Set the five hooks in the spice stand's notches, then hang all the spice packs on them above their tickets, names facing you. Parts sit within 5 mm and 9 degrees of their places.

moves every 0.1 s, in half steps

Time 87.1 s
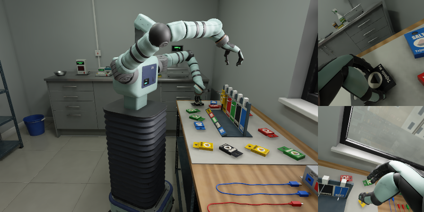C519 R595528494517594530590498456035t512516604i518563605m503563605e501496454 L589627634523597506523500403051t513493604i518430605m503430605e562530648

L494460491491496498500
L493464482482492497500
L490472477474488495500
L489478471469486494500
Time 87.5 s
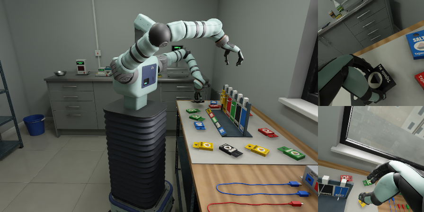C519 R595528494517594530590498456035t512516604i518563605m503563605e501496454 L587621630526596493529485405051t513493604i518430605m503430605e556525654

L489482469466484494500
L487484467465484496500
L487484467465484496500
L487484467467482497500
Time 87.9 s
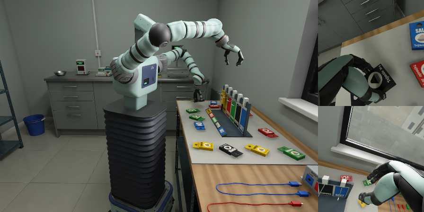C519 R595528494517594530590498456035t512516604i518563605m503563605e501496454 L586618622531591472540461417051t513493604i518430605m503430605e549523659

L487484467468482496500
L487484467468482496500
L486484466467482497500
L487484465467480497500
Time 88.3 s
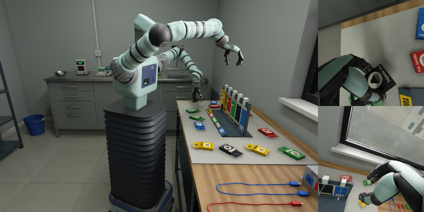C519 R595528494517594530590498456035t512516604i518563605m503563605e501496454 L583615614539581456549441435051t513493604i518430605m503430605e543522662

L487484465467480497500
L487486465467480497500
L487486465467480500500
L488484463469480501500
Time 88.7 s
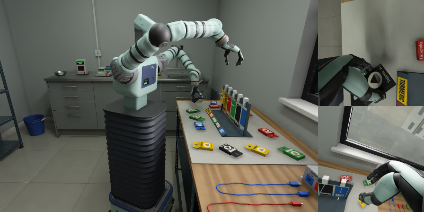C519 R595528494517594530590498456035t512516604i518563605m503563605e501496454 L582612606548568445557428460051t513493604i518430605m503430605e538520665

L490484464469480501500
L491486463469480501500
L491488463468480503500
L492488461468480503500
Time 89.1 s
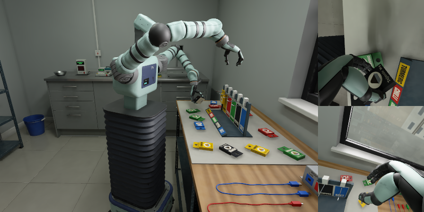C519 R595528494517594530590498456035t512516604i518563605m503563605e501496454 L581610599555557439562423484051t513493604i518430605m503430605e536520666

L492486461469478504500
L493486460470478507500
L493488460470478507500
L494488458470478507500
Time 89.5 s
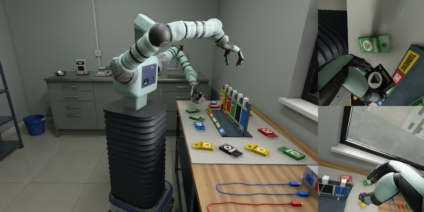C519 R595528494517594530590498456035t512516604i518563605m503563605e501496454 L580607590564545437565425513051t513493604i518430605m503430605e538521665

L497488455471478508500
L499490452471478508500
L503494447471478508500
L508496443473476509500
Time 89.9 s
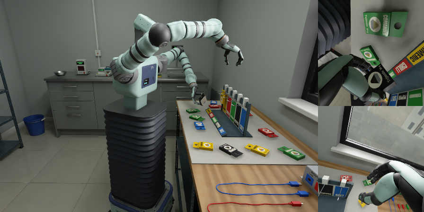C519 R595528494517594530590498456035t512516604i518563605m503563605e501496454 L582605579573535441565437543051t513493604i518430605m503430605e543523663

L511496443473476509500
L509494442474476508500e545524474
L508494440474474508500
L508492440474474508500
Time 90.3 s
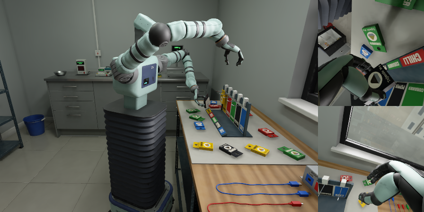C519 R595528494517594530590498456035t512516604i518563605m503563605e501496454 L585605566582529450558453566051t513493604i518430605m503430605e554528656

L505490441474474508500
L506490439474474508500
L509490439474474508500
L509492439476472509500
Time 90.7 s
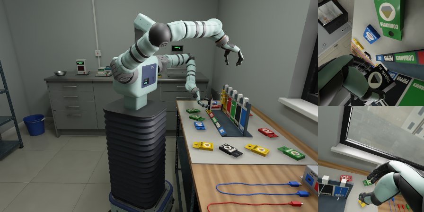C519 R595528494517594530590498456035t512516604i518563605m503563605e501496454 L588604555588526460547469583051t513493604i518430605m503430605e563536647

L510492437477472507500
L514492435476472505500e539550436
L514492435476470505500e535552431
L517492435478468503500
